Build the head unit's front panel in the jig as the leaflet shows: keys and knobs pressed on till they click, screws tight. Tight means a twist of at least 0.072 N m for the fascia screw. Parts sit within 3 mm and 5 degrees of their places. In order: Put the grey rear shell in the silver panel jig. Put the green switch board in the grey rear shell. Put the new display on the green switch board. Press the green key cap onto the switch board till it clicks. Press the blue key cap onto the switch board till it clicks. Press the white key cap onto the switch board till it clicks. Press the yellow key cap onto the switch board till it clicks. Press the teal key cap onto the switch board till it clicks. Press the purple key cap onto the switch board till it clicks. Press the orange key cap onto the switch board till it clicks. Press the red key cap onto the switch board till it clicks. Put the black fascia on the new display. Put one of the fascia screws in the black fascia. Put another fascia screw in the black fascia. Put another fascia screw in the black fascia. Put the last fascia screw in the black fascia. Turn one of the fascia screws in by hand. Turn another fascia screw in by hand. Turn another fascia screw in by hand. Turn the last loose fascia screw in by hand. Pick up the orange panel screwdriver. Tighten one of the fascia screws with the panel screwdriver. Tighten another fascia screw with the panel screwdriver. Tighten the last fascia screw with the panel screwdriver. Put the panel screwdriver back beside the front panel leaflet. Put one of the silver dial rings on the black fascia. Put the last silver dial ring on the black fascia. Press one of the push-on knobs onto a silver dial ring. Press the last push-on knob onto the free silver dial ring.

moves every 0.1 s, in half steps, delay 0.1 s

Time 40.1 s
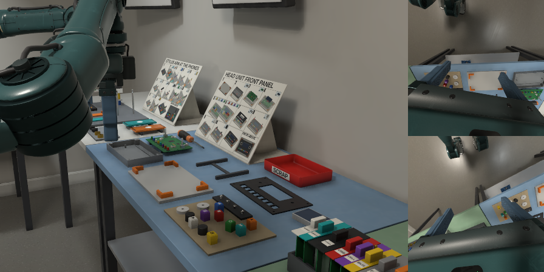C516 R456546430500600500479500598110e455521360 L424556521501600500479500598110e349508532

hold
B501501501
B503503502
B505507505
B508511508
B510514510
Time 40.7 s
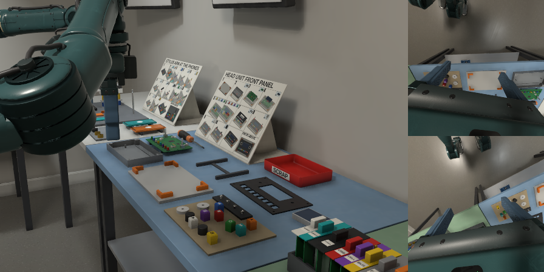C516 R457546432500600500478500598110e456521363 L424556523501600500478500598110e349508533

B512517512
B515521515
B517524517
B519527519
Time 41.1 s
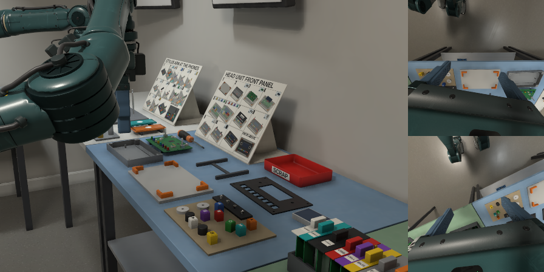C516 R459546444500600500474500597110e461521375 L423556534501600500475500597110e348508541

B521529521
B523531523
B524534524
B525536525
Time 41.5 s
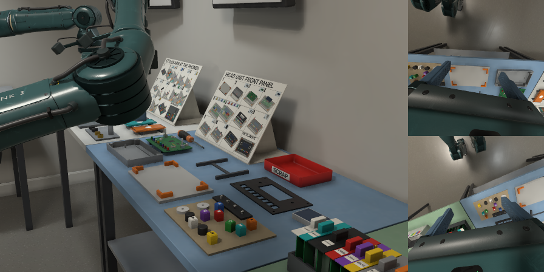C516 R463546465500600500468500595110e469521395 L420556552501600500469500595110e345508554

B526537526
B527538527
B528539528
B528540529
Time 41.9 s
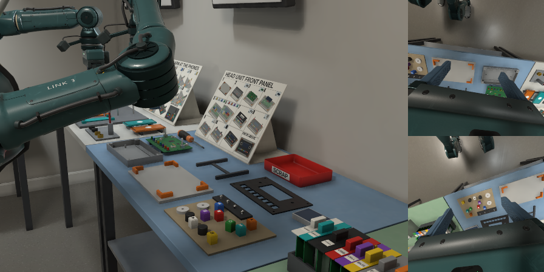C516 R465546491500600500461500592110e476521422 L416556574501600500462500592110e341508571

B528540529
B528540528
B528539528
B528539528
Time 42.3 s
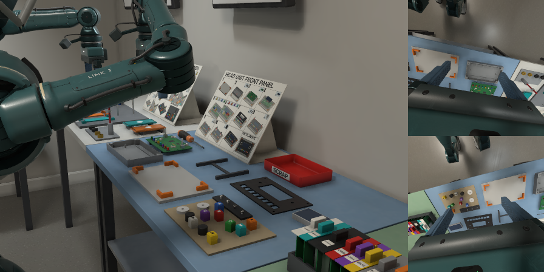C516 R465546519500600500453500588110e482521452 L409556598501600500454500589110e335508589

B527538527
B525536526
B525535525
B524533524
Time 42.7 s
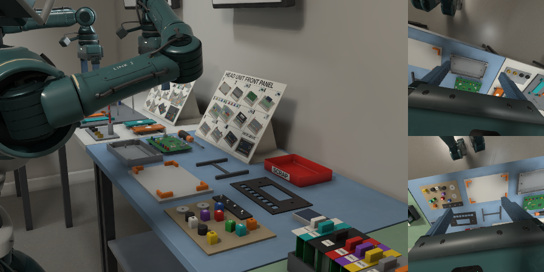C516 R463546546500600500446500584110e485521480 L401556620501600500447500585110e327508605

B522531522
B520528520
B518525518
B516522516
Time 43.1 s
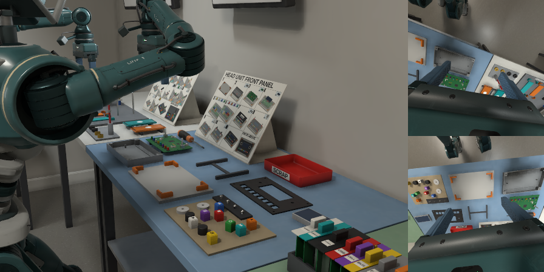C516 R459546569500600500441500580110e486521504 L392556638501600500441500581110e320508618

B514519514
B512516512
B509513509
B507510506
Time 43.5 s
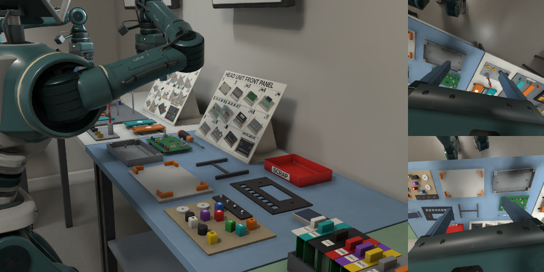C516 R456546583500600500437500578110e486521519 L386556649501600500438500578110e315508626

B504506504
hold
hold
hold
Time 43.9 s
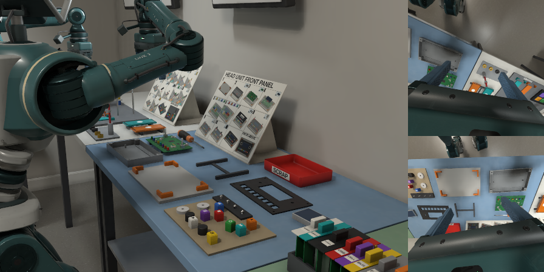C516 R455546587500600500436500577110e486521524 L384556653501600500437500577110e313508628

hold
hold
E492501
E469504
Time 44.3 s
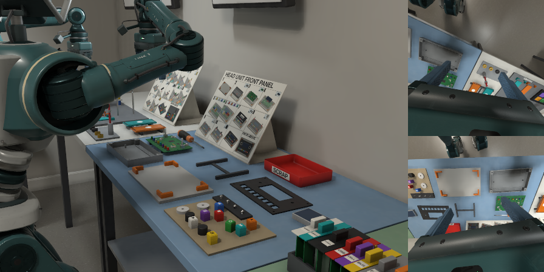C516 R455546587500600500436500577110e486521524 L384556653500600500437500577110e313508628

E436508
E403511
E382514
E375514
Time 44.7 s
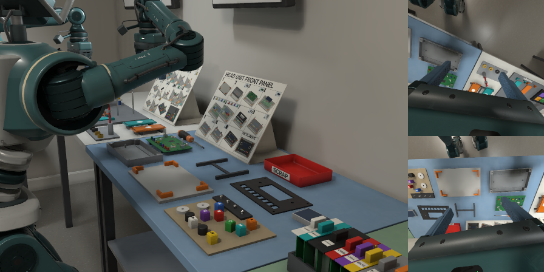C516 R455546587500600500436500577110e486521524 L384556653500600500437500577110e313508628

E386513
E413510
hold
hold
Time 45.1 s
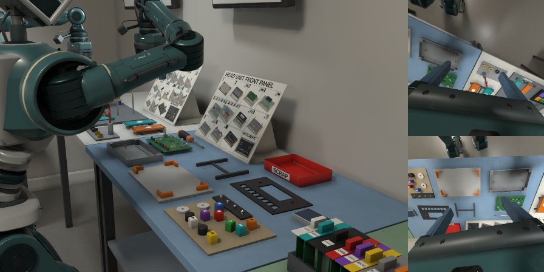C516 R455546587500600500436500577110e486521524 L384556653500600500437500577110e313508628

hold
hold
hold
hold
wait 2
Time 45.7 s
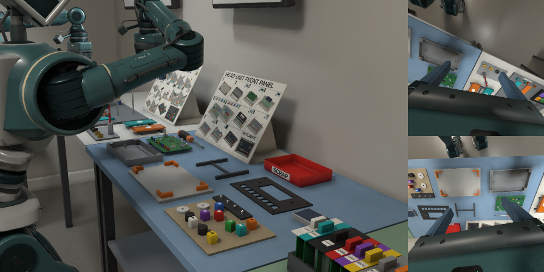C516 R455546587500600500436500577110e486521524 L384556653500600500437500577110e313508628

L499500502
L495502504500498500500
L488506507499496497500e489510498
L482510509499494497500e484512494
L477512513499494497500e482516495
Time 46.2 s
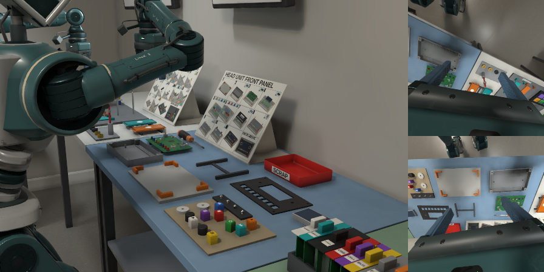C516 R455546587500600500436500577110e486521524 L383557654502600500435501576110e312509628

L476516515499492497500e481522497
L476520515499492497500e479524495
L473524515497492498500e479528495
L474530514495492497500e478534497
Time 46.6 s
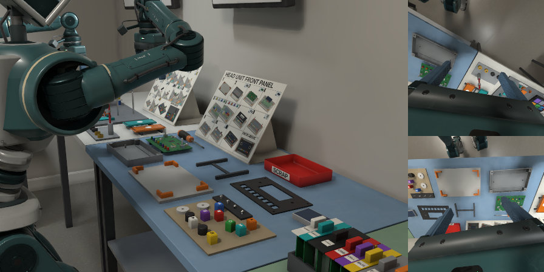C516 R455546587500600500436500577110e486521524 L377561657504600499431503572110e308514627

L478536512496494495500e479538498
L483540510496496495500e483542500
L488542507495496497500e488546504
L495546504495498497500e494544506
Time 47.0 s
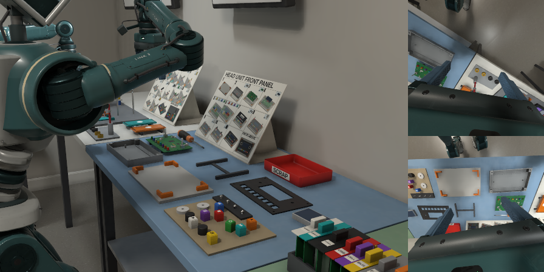C516 R455546587500600500436500577110e486521524 L373569659508600496428508569110e303522626

L503548502495502497500e499546509
L510546499497504498500e505548513
L518544498496506499500e512544518
L525542495497510501500e517538521
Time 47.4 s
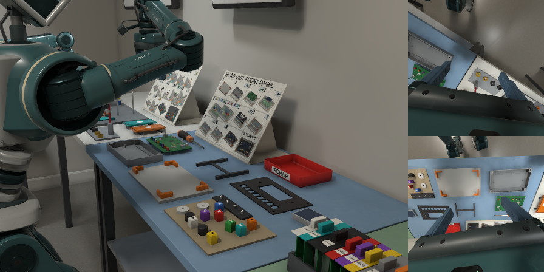C516 R455546587500600500436500577110e486521524 L374578660510599492429512570110e303532628

L531540494500512500500e523534520
L535534495500512500500e525532520
L536528493502512501500e529528522
Re498498499 L538524494503514502500e530516520
